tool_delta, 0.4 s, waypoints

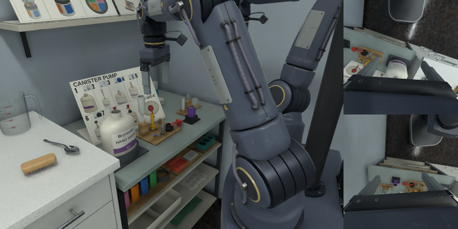R 264 227 1015, 0 100 0, -44 0 -90, 110. L -52 256 761, 0 100 0, -44 0 -90, 110. Base. Camera 599, -1 43 90, 100 2 0

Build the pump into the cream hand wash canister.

R500499500500500500500 L500499500500500500500 B563421418
